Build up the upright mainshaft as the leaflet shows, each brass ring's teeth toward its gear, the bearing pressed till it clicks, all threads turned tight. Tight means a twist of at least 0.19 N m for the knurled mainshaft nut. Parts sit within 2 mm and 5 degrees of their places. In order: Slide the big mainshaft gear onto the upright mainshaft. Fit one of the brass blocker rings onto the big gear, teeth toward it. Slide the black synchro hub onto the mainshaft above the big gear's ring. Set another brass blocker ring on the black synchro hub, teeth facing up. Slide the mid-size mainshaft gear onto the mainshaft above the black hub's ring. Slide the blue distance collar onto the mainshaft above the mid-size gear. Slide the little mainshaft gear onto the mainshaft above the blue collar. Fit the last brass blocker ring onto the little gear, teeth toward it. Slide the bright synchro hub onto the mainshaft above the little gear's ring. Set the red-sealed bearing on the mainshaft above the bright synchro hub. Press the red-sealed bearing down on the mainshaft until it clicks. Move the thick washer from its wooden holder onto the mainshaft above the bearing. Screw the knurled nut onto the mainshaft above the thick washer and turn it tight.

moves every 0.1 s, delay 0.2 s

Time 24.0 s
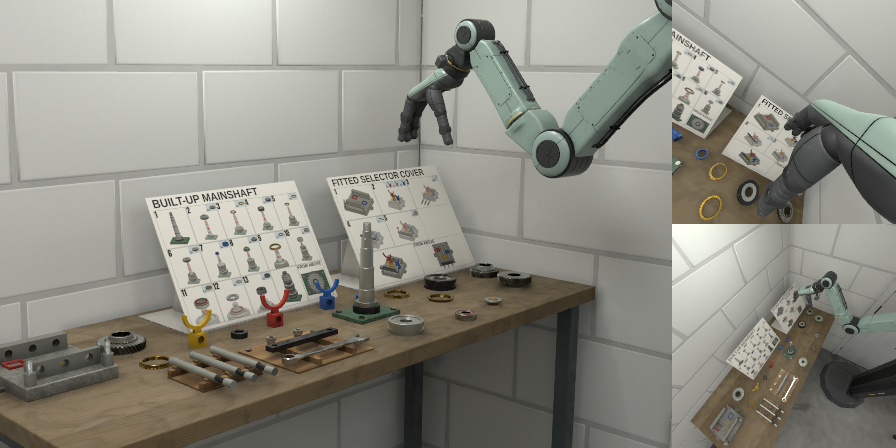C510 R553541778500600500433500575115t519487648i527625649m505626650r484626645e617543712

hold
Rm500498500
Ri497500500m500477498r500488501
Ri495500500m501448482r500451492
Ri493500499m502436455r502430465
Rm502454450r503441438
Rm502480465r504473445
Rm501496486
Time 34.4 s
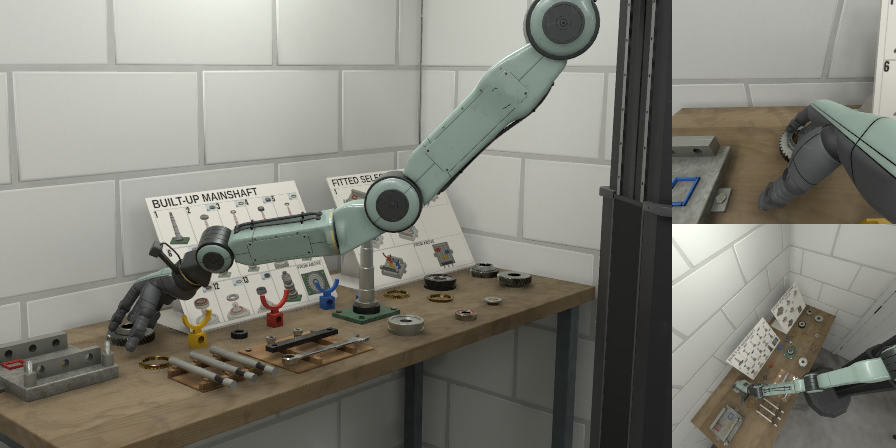C510 R399627669448582475455499589076t520492649i522623649m508553590r487548580e526559645

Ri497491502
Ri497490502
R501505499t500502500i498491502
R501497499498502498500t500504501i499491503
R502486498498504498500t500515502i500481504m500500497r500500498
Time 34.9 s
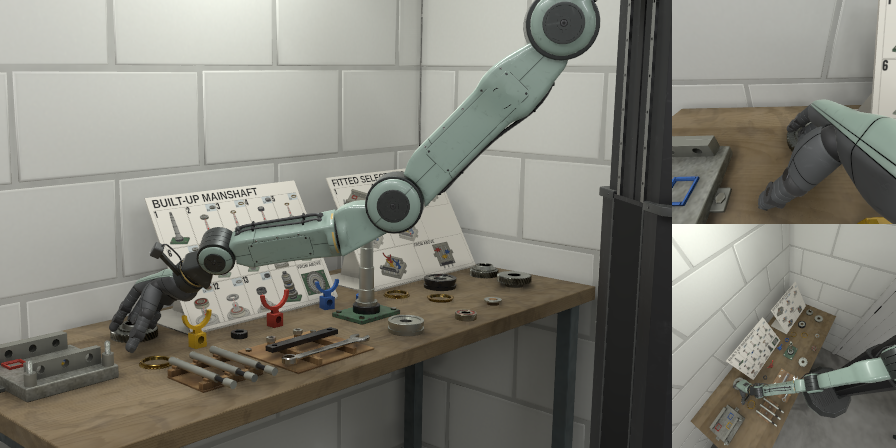C510 R399627670448582475455498589077t520493649i520624648m508553590r487548580e527559645

R501470497499508499500t500526502i501472503m500499496r500500496
R500454497499511500500t501532501i502468501m500500496
R500444497499516499500t500488498i500513497m500500503r500500502
R500438497500520499500i499524497m500500503
R499435497500522500500m500500503
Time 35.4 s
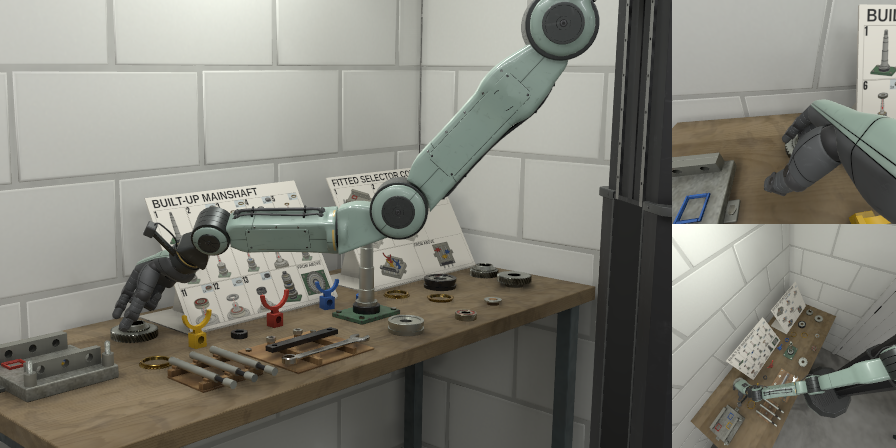C510 R399615669446582480465500594036t520518651i521593653m508552586r487549576e529561643

R499435497500523500500m500500501
R500434498500525499500
R500434500500526499500
R501436503501526499500
R501440506501525499500
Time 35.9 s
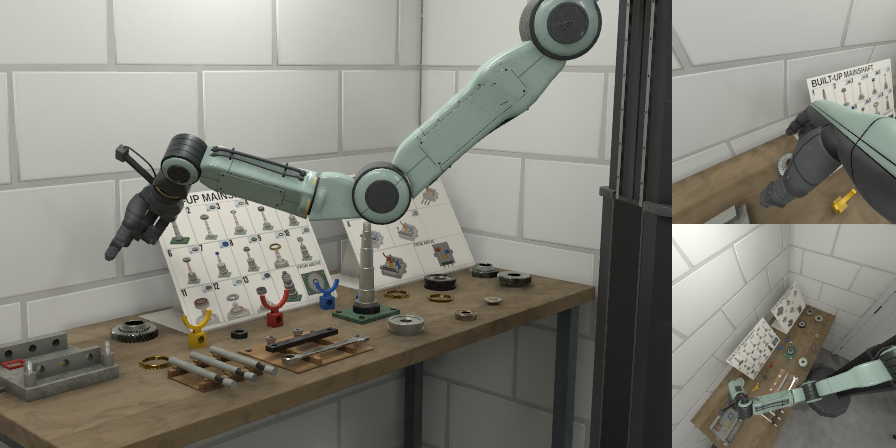C510 R399576669443582506512501599070t520495649i520617650m508552590r487549580e514547634

R502447511500522499500
R503455514500518499500
R504468515500513500500
R504480514500508500500
R502490509500504499500
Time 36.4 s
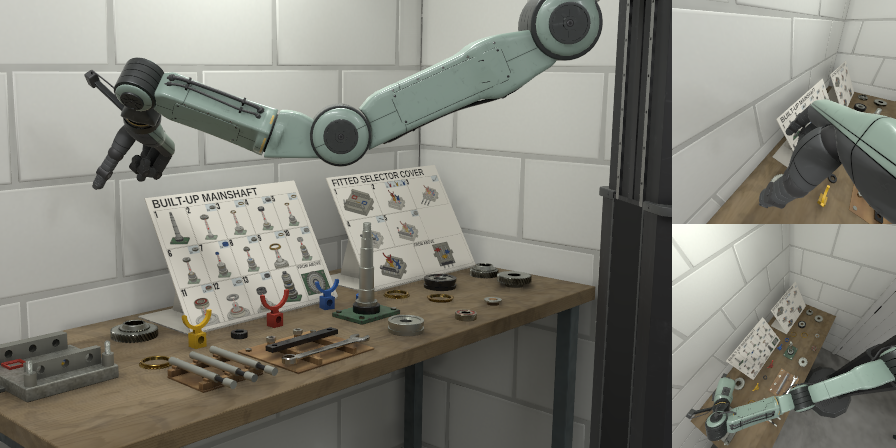C510 R400548675450582529550500587070t520495649i520617650m508552590r487549580e499523633

hold
hold
hold
hold
R500502500
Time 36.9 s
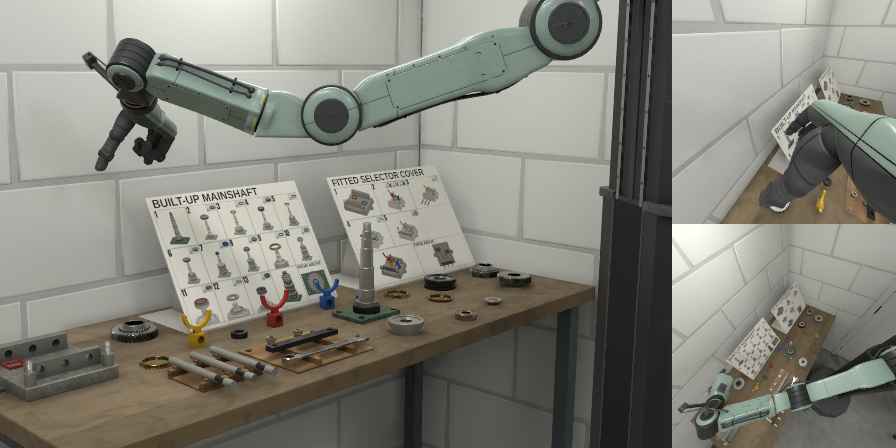C510 R401544678453582531555500584070t520495649i520617650m508552590r487549580e498520634

R500506500e501507500
R500510500e500512500
R500514500e500516500
R500517500e500518500
R500521500e501521500
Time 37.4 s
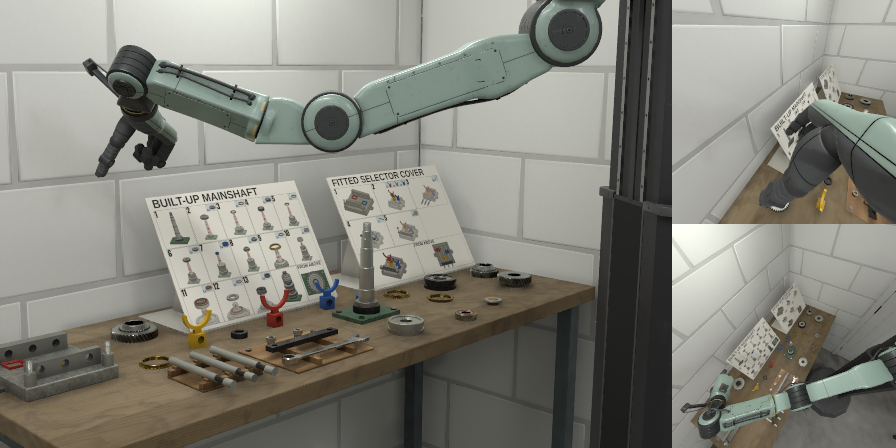C510 R401548678452582531554500584070t520495649i520617650m508552590r487549580e498523634

R500524500e501523500
R500528500e501525500
R500526500e501524500
R500522500e501523500
R500521500e500522500
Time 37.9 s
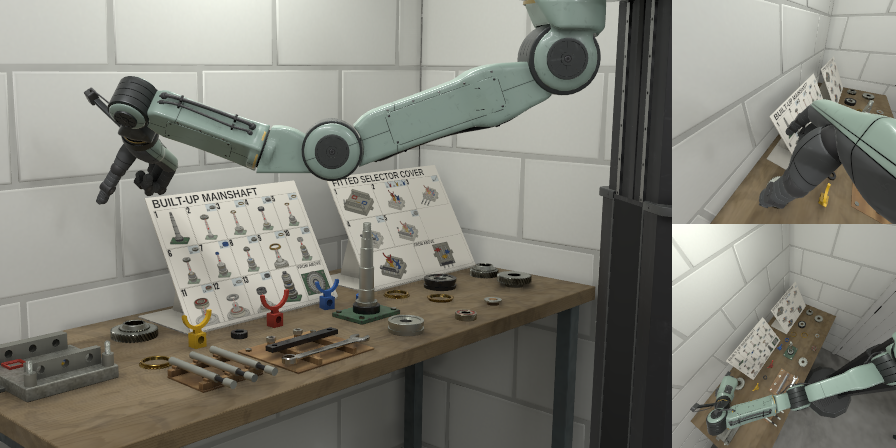C510 R401563678452582531554500584070t520495649i520617650m508552590r487549580e498537634

R501522500e500522500
R500520500e500521500
R500521500e500522500
R500522500e500522500
R500521500e500522500
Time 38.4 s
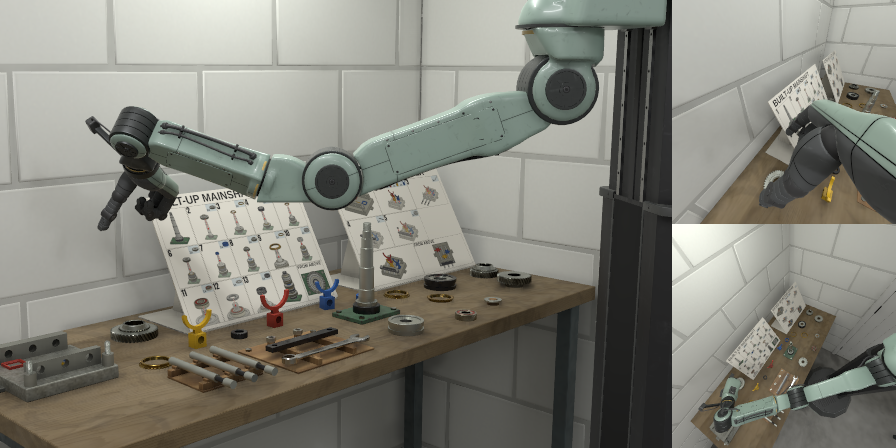C510 R401575678452582531554500584070t520495649i520617650m508552590r487549580e498549634

R500520500e500522500
R500521500e500522500
R500522500e500522500
R500523500e501523500
R500523500e501523500
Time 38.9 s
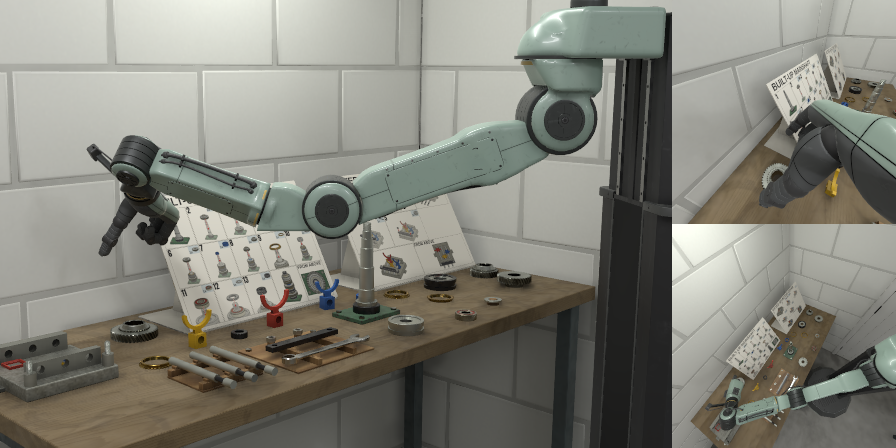C510 R401586678452582531554500584070t520495649i520617650m508552590r487549580e498559634

R500523500e501523500
R500521500e500522500
R500522500e500522500
R500521500e500522500
R500522499e501523499
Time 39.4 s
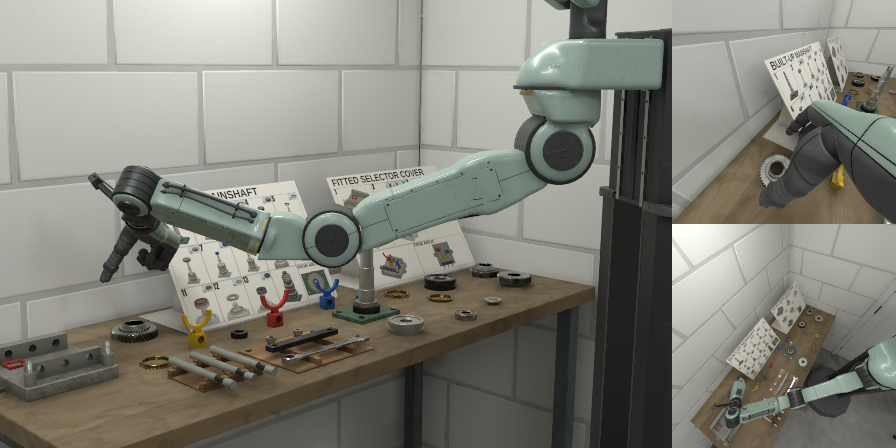C510 R401598678452582531554500584070t520495649i520617650m508552590r487549580e498572634

R500522499e501523499
R500521500e500522500
R500518501e500521500
R501514500e500519500
R501510500e500513500
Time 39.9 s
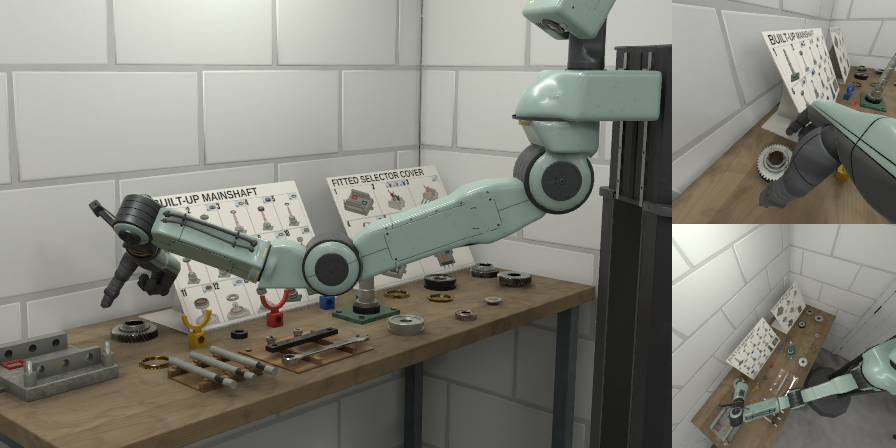C510 R401611678452582531554500584070t520495649i520617650m508552590r487549580e498586634

R500506500e500506500
hold
hold
R500506505
R500512511
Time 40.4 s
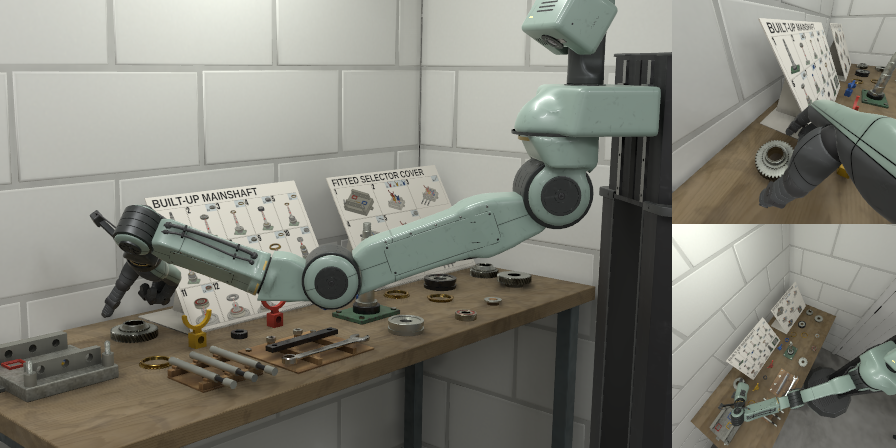C510 R401614678452582531555500584070t520495649i520617650m508552590r487549580e498590634

R500518517
R499521519
R499522515
R499520508
R499517504
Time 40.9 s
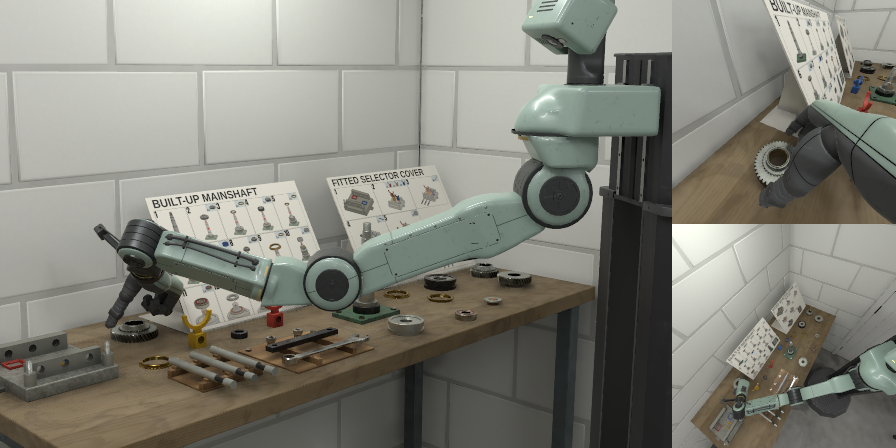C510 R401622686453582531555500584070t520495649i520617650m508552590r487549580e499592637

R499514502
R500508500
R500503500
hold
hold
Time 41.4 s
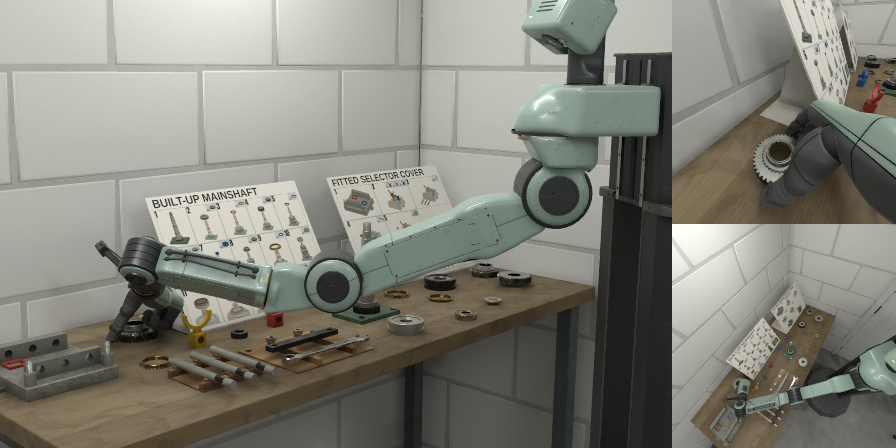C510 R401630687452582531554500584070t520495649i520617650m508552590r487549580e500593638

Rt500502500i500498500
Rt500505500i500495500
Ri500495500
Rt500505500i500495500
Rt500505500i500495500
Rt500505500i499500500
Rt500503500i500496500
Rt500510501i501488501m500500497r500500497
Rt500517501i501480501m500500496r500500496
Rt500520501i501479501
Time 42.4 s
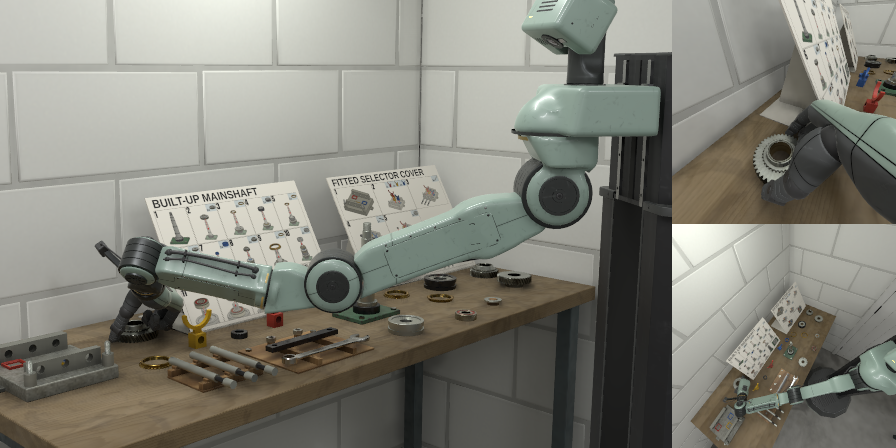C510 R401630687452582531554500584060t520502649i519611650m508552590r487549580e500593638

Rt500521500i501479500m500500496r500500497
Rm500500496r500500497
Rm500500496r500500497
Rm500500496r500500497
Rt501520500m500500496r500501497
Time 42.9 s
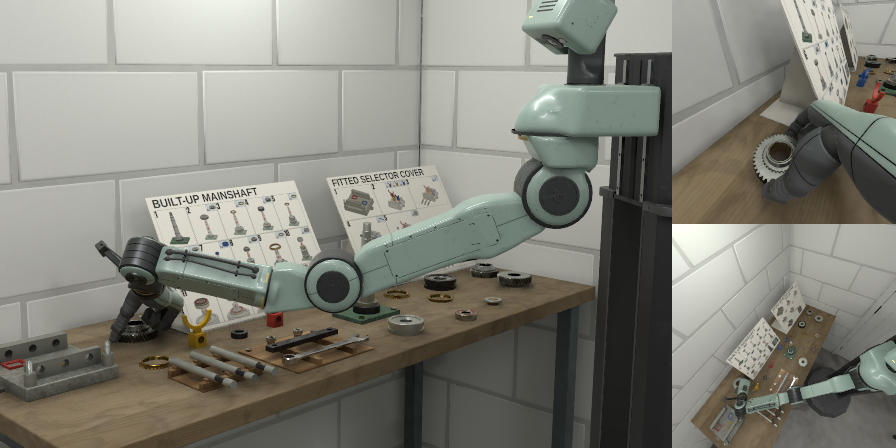C510 R401630688452582531554500584058t520503649i519609650m508553583r487549574e500593638

hold
R500498499m500501497r500501497
R500494499e500494499
R500488500e500489499
R500481500i502479500m500501499r500502498e500484500
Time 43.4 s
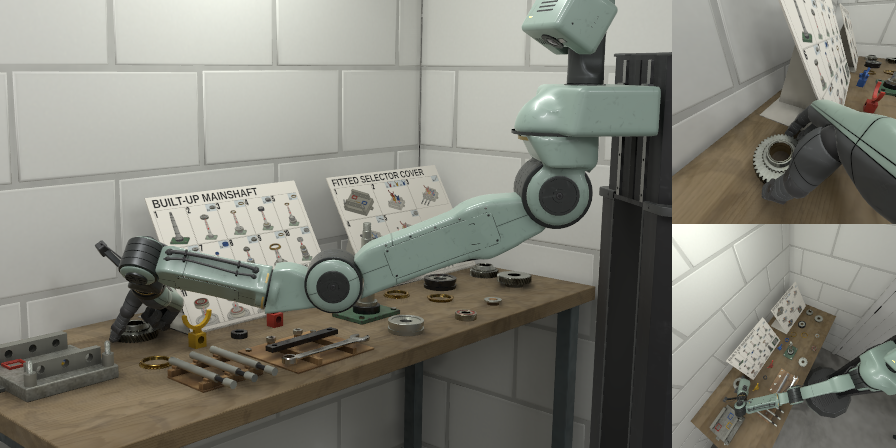C510 R401630687452582531554500584058t520503649i519609650m508553578r487550570e500593638

R501476500e500482500
R502472499e500482499
R501472499e500482500
R501478500e500483500
R501480500e501483500
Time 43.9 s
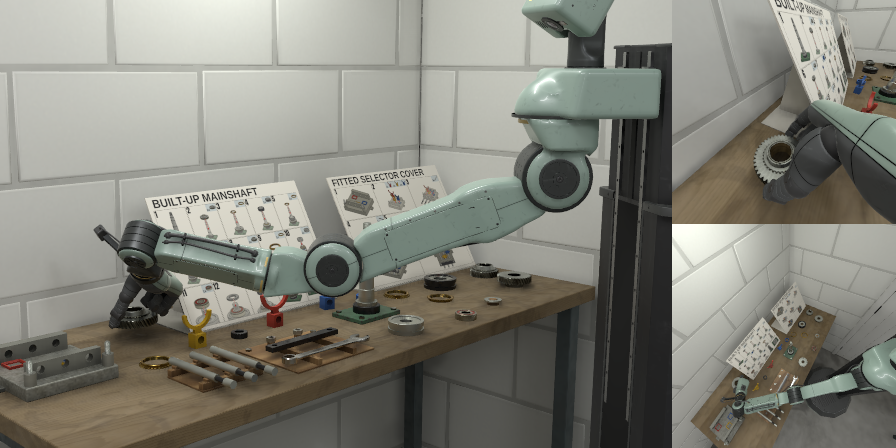C510 R401621687453582531554500584059t518503649i519609650m508554576r487552567e500585638

R501479500e500482500
R501479500e500482500
R501479499e500482500
R501479499e500482499
R501479499e500482500
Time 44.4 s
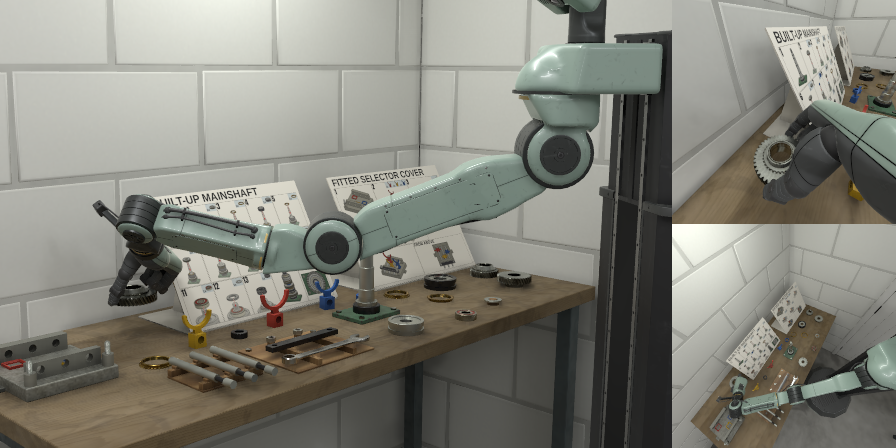C510 R401609687453582531554500584059t518503649i519609650m508554576r487552567e499573638

R501480500t504520500e500482500
R501479500e500482500
R501479500e500482500
R501478499e500482500
R501480499e501483500
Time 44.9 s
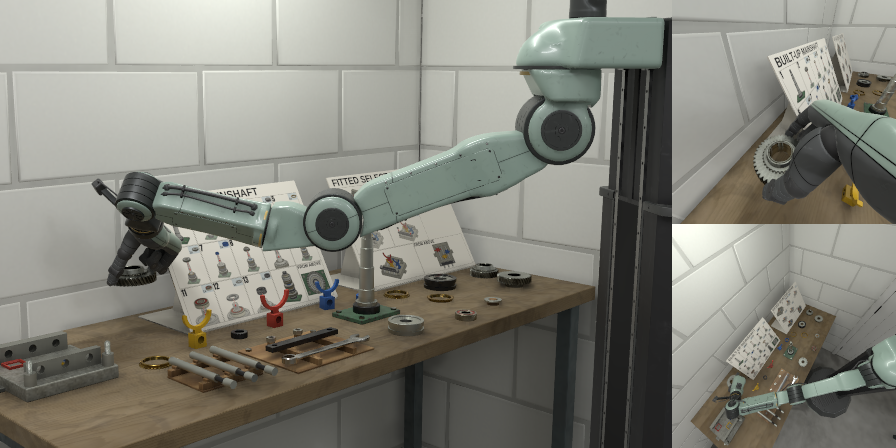C510 R400599687453582531554500584059t519503649i519609650m508554576r487552567e499563638

R501480500e501483500
R501480500e501482500
R501479500e500482500
R501479499e500483499
R501481499e501484499
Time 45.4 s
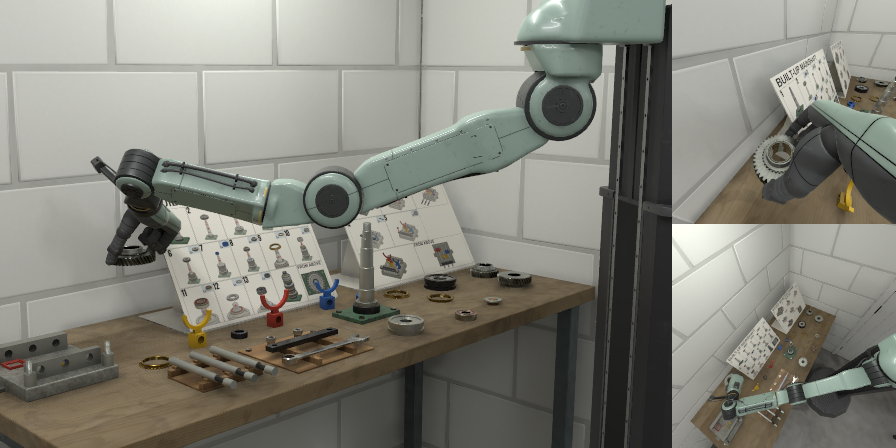C510 R400590688453582531554500584059t519503649i519609650m508554576r487552567e499555638

R501481499e501483499
R501479500e501482500
R501479500e501482500
R502479500e501482500
R502478499e501481499
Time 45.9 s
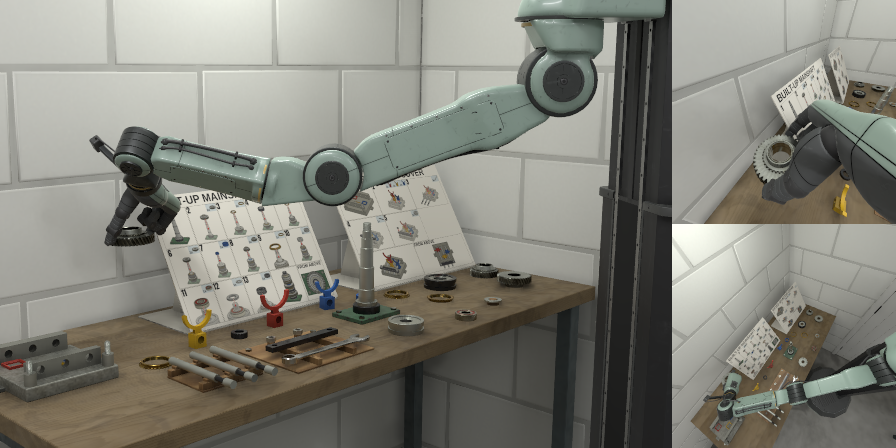C510 R400580687453582531554500584059t519503649i519609650m508554576r487552567e499545638

R501477499e500480499
R501478499e500481499
R501478500e500482500
R501479500e500483500
R501481500e501483500
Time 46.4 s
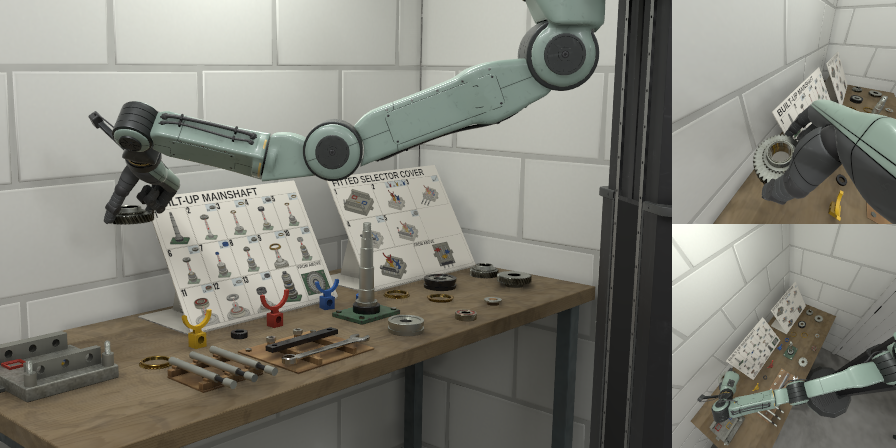C510 R400569687453582531554500584059t519503649i519609650m508554576r487552567e499534638

R501483499e501483499
R502485499e501484499
R502489499e501489500
hold
hold
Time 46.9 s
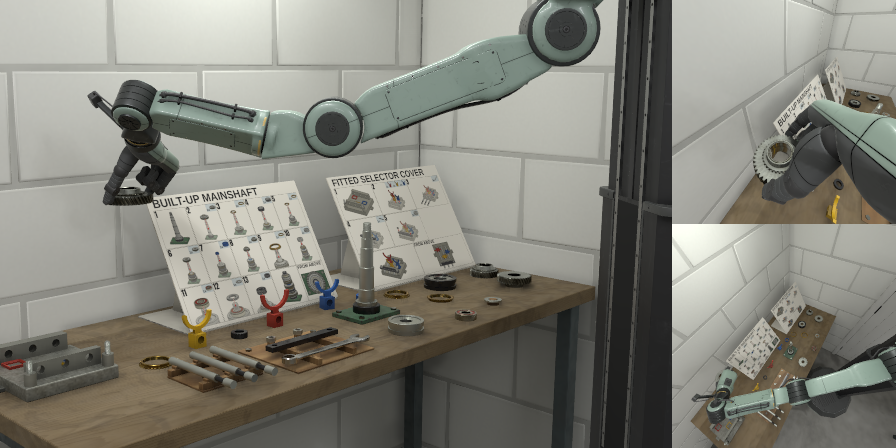C510 R400560687453582531554500584059t519503649i519609650m508554576r487552567e500523638

hold
hold
hold
R508497502
R516498505500499501500
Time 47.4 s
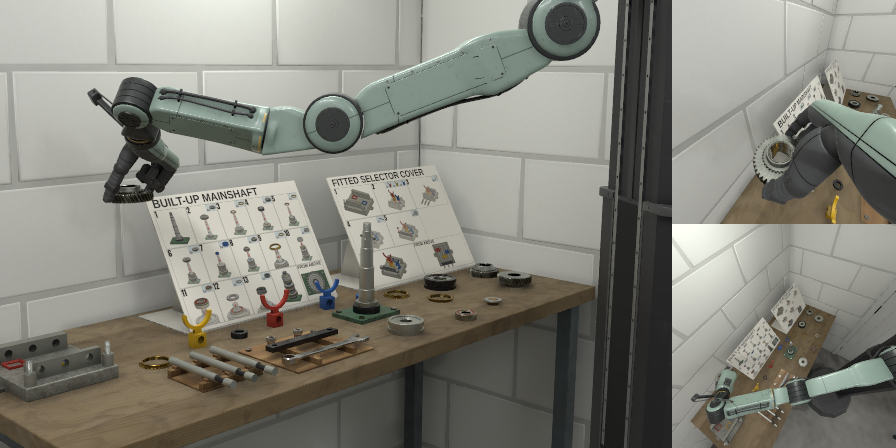C510 R400560687453582531554500584059t519503649i519609650m508554576r487552567e500523638

R522500508500497501500t501521500
R526500509501497500500
R528500509501497500500
R531499509500496500500
R534500511500495500500
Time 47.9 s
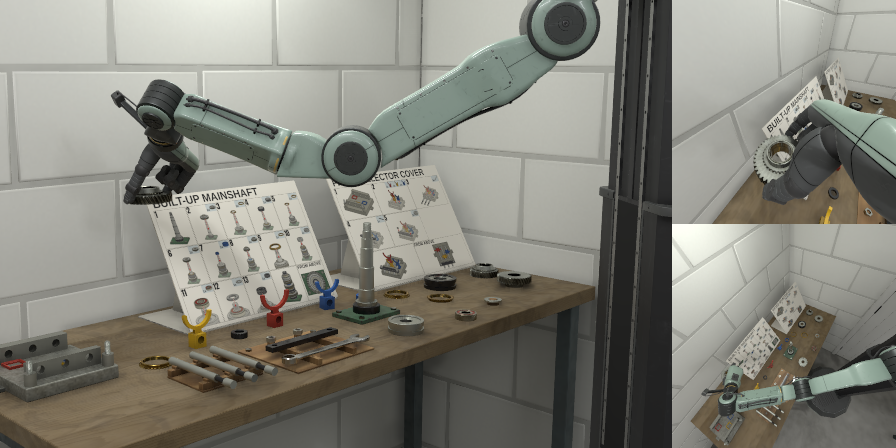C510 R412561691451582529550500586059t518503649i519609650m508554576r487552567e510542641

R536500512500495501500
R539500513501494501500
R542501515501493500500
R545501515500492500500
R549501517500492500500
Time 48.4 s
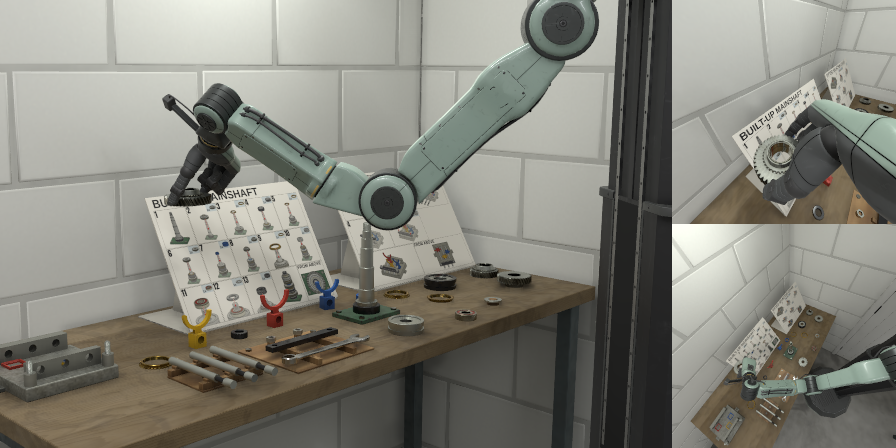C510 R430563697448582524541500591059t518503649i519609650m508554576r487552567e524557644

R553502519500491500500t504520500
R557503520500489500500
R560503521501488500500
R561503521501488500500
R560503521500488500500
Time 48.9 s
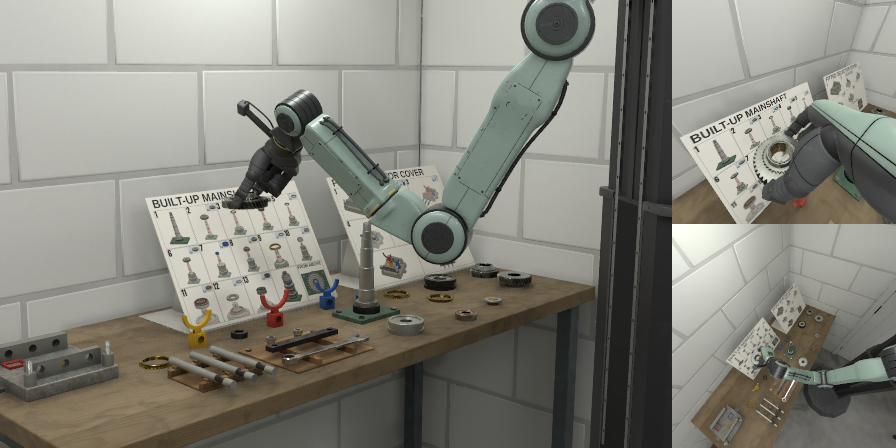C510 R459566707444582513523500597059t519503649i519609650m508554576r487552567e548573648

R556503520500489500500
R551502518500489500500
R548503517500490500500
R546503516500491500500
R544503515500492500500
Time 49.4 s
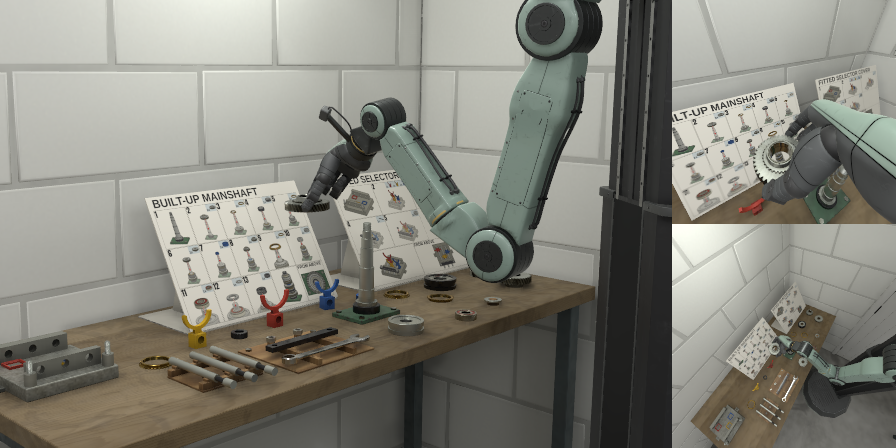C510 R492570718443582499498500600059t519503649i519609650m508554576r487552567e578583648

R542502515501492500500
R541502515501492500500
R541503515500492500500
R542504515500493500500
R543504515500493500500
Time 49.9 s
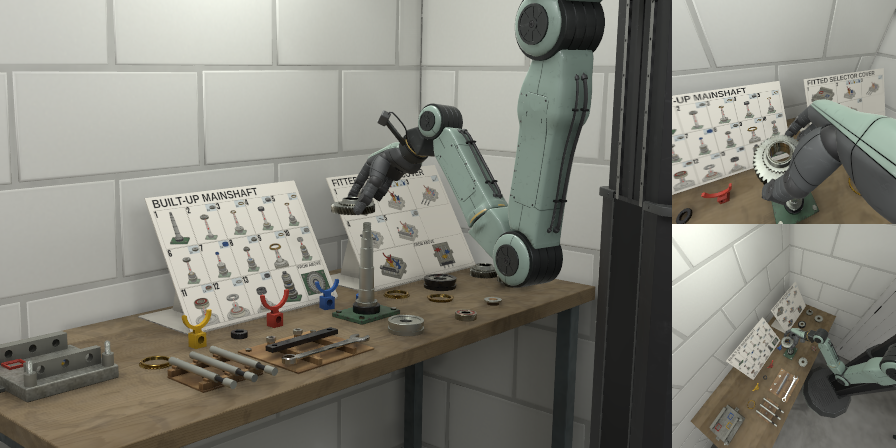C510 R513572726443582491483500599059t519503649i519609650m508554576r487552567e586584646

R539503513500493499500
R530501510500495499500
R518500506
R507499502500499500500
hold
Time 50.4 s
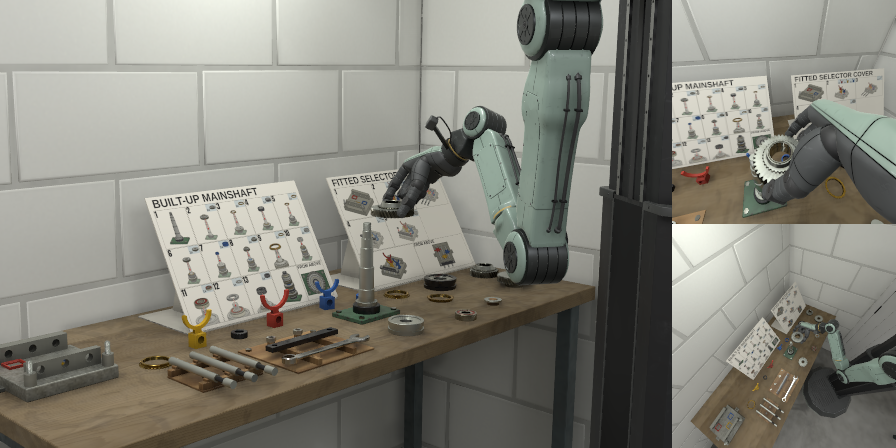C510 R533575732445582484472500596059t519503649i519609650m508554576r487552567e591584648

hold
R501498500
R501498500
R500498499
R492498497
R483499494
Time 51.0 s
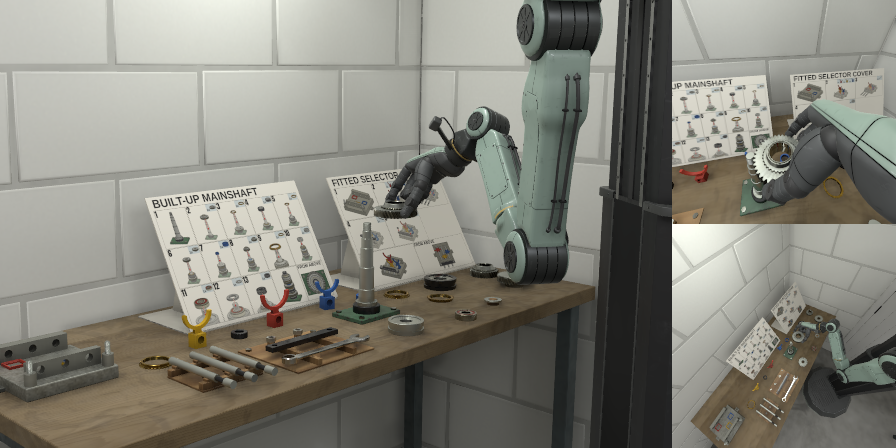C510 R534575733445582484471500596059t519503649i519609650m508554576r487552567e591584648

R475499492
R471501490
R476511492
R485523494
R494532497
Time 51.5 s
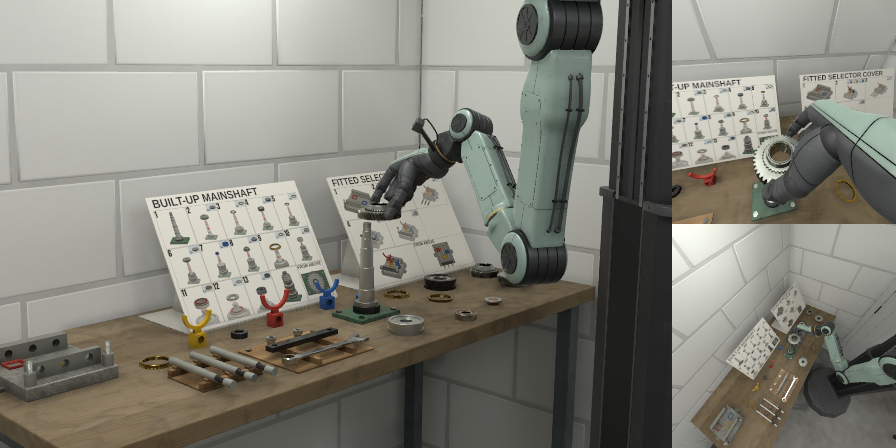C510 R524576730445582484471500596059t519503649i519609650m508554576r487552567e589584647

R500537499
R501540500t501521500
R501541500
R502540500
R502536500
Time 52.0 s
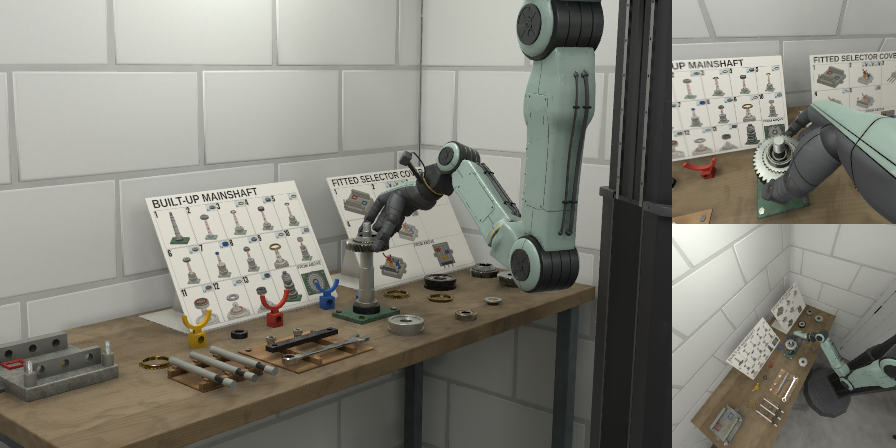C510 R519594728445582483471500596059t519503649i519609650m508554576r487552567e592585637

R502529500
R502521500
R502517500
R501515500
R501515500
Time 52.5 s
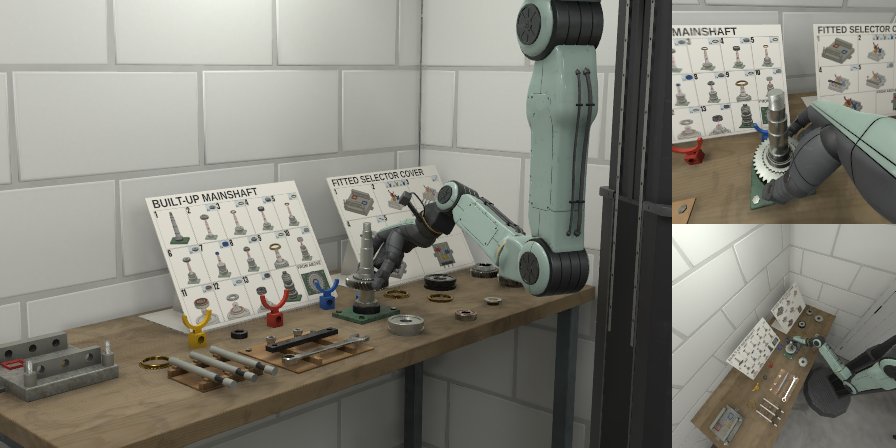C510 R519613728445582483471500596060t519503649i519609650m508554576r487552567e595585631

R502513501
R502507501
hold
hold
R501501501t500512501i501489501
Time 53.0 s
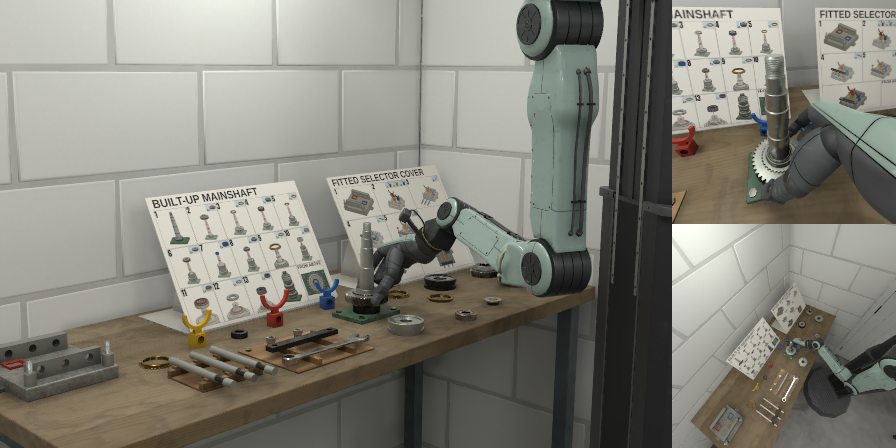C510 R519621728445582483471500596060t521502649i520608650m508554576r487552567e595585630

R501500501t500501500i500499500
R504495501t499500500i500501500
R507489502t499500500
R513485504t500499500i500501500
R518484505i500503500m500500501r500499501
R516486504t500494500i500507500m500499506r500498506
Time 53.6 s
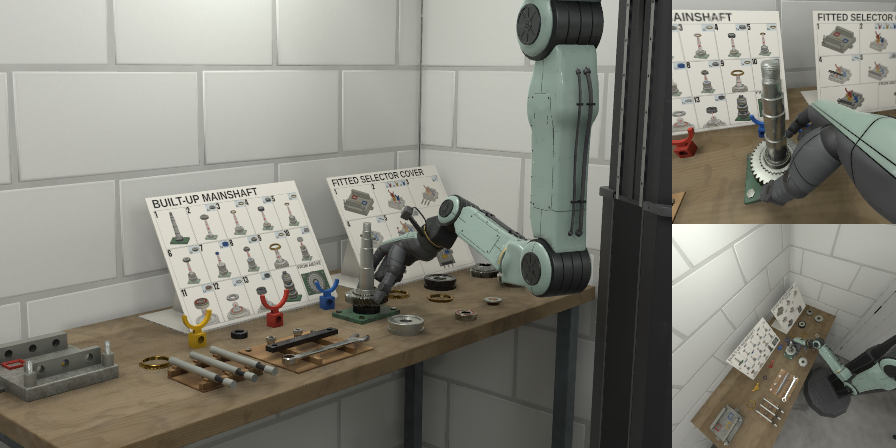C510 R521619728445582484471499596062t520501649i520609650m508554576r487552567e595585630

R511490503t499493500i500508500m500500507r500497508
R506495502m500500507r500497508
Rm500500506r500499506
Rm500499505r500500504
Rm500499504
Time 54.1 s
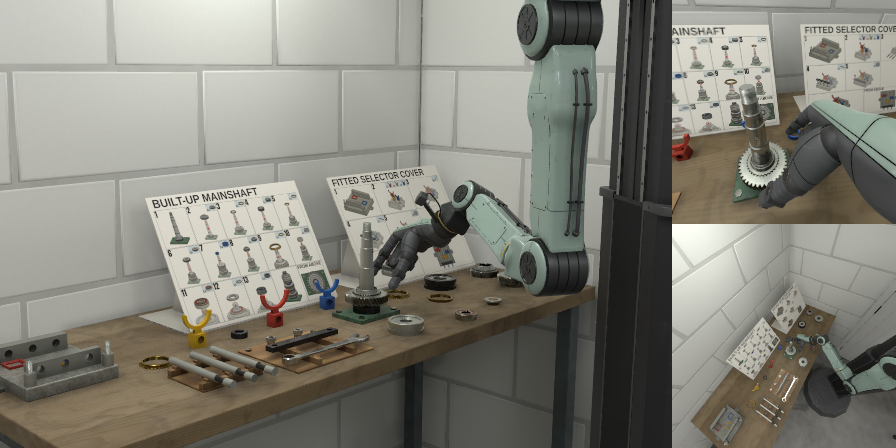C510 R528613731445582484471500596074t520493649i520619650m508554584r487548576e594585631

R501500501t500501500i500498500m500499503r500500502
R504498509t500504500i500495500
R508496520t500508500i500492500
R514498533t500510500i500490500
R519502545t500510500i500490500
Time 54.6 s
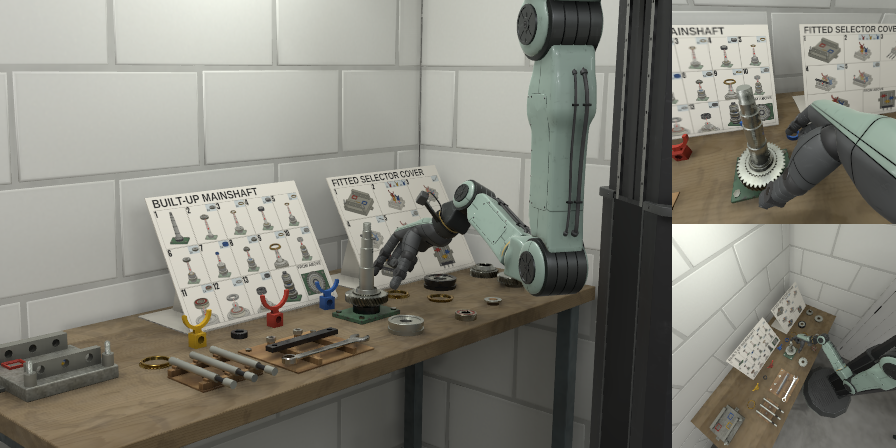C510 R529612732445582484471500596070t520495649i520616650m508552590r487548580e594585632

R522509552t500510500i500489496
R524515555t500509496i500489490
R523519551t500509490i500495493
R519521544t501508486i501497492
R514518533t501505496i500499499
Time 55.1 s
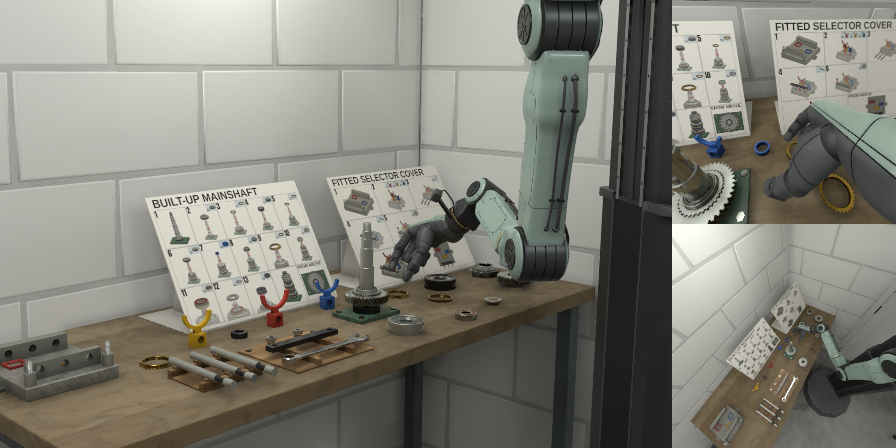C510 R539616757445582483470500596045t520511648i520597646m508552590r487548580e592583654

R509513521t499504503i501491493m500500498r500500498
R504507510t500500499i500499496m500501500r499500500
R501502502t500501498i500500501m500500499r499500500
Rt500507495i500497502m500500498r500501498
Rt500499496i500501499m500500501r501500500
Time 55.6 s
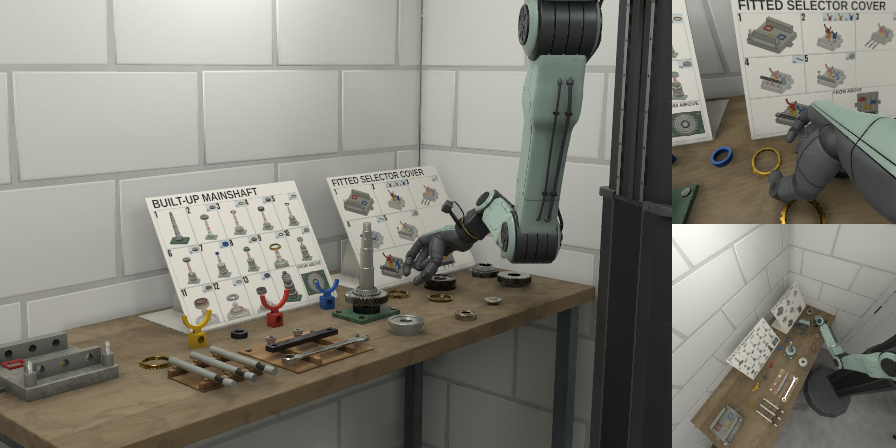C510 R546624773445582483471500596033t520520640i521591636m508553589r486548579e593579669

R499501500t499498500i500500498m500500501
R494503498t499495503i499504501
R489507496t499496504i499504504
R484512495t500496503i499505505
R483515494
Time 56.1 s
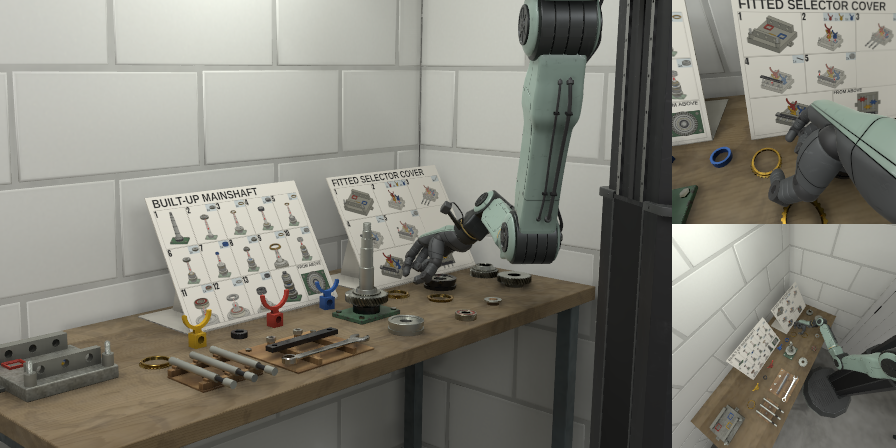C510 R544625772445582484471500596035t519519638i520593638m508553589r487548579e592579668

R488515496
R493513498
R497507499
R499504499
hold
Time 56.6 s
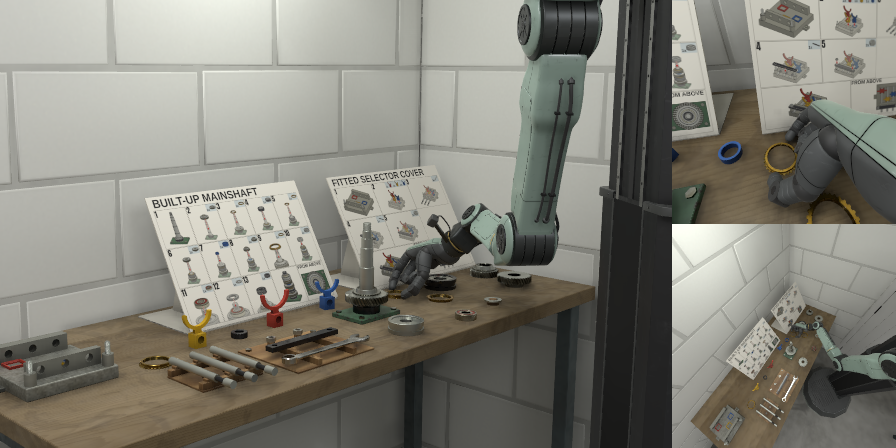C510 R538631770445582484471500596040t520515641i520597642m508553589r487548579e590580667

Rt498500501
Rt499503497i500498497
R498506498t500506491i501495492
R497507498i501495492
R498505499t501504492i502496492
Rt501504496i501496496
